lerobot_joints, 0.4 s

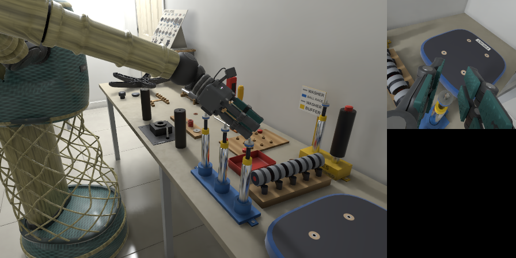R joints 130 61 36 108 39 50 92, 862 -505 285, 78 -30 -56, -36 -93 0, 32. Torso joints 601. Base. Camera 755 -1142 561, -6 91 -42, 100 6 0
{"j1.pos": 129.9, "j2.pos": 61.0, "j3.pos": 35.6, "j4.pos": 107.8, "j5.pos": 38.8, "j6.pos": 50.4, "j7.pos": 92.5, "grip.pos": 29, "t1.pos": 600.8, "forward.pos": 0.0, "left.pos": 0.0, "turn_left.pos": 0.0}

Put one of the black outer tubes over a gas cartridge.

{"j1.pos": 134.2, "j2.pos": 57.8, "j3.pos": 36.3, "j4.pos": 113.6, "j5.pos": 51.8, "j6.pos": 56.3, "j7.pos": 89.5, "grip.pos": 63, "t1.pos": 600.7, "forward.pos": 0.0, "left.pos": 0.0, "turn_left.pos": 0.0}
